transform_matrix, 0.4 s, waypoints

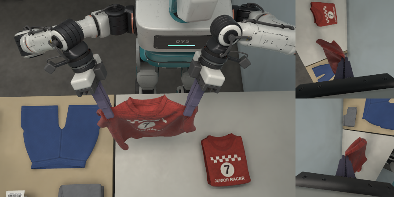R 429 -237 479, 56 31 -77, -82 7 -57, 3. L 423 -4 479, 57 -27 -77, 82 11 56, 3. Base. Camera 621 -117 1246, -29 -1 -96, 0 100 -1
right matrix: 0.118 -0.822 0.557 0.429 -0.950 0.071 0.305 -0.237 -0.290 -0.565 -0.772 0.479; gripper: 0.003
left matrix: 0.065 0.818 0.572 0.423 0.955 0.114 -0.273 -0.004 -0.288 0.564 -0.774 0.479; gripper: 0.003
base: 0.000 0.000 0.000

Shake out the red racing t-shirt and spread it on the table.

right matrix: 0.119 -0.821 0.558 0.429 -0.950 0.070 0.305 -0.237 -0.289 -0.566 -0.772 0.479; gripper: 0.001
left matrix: 0.065 0.817 0.573 0.423 0.955 0.115 -0.273 -0.003 -0.289 0.565 -0.773 0.479; gripper: 0.000
base: -0.008 0.000 0.111
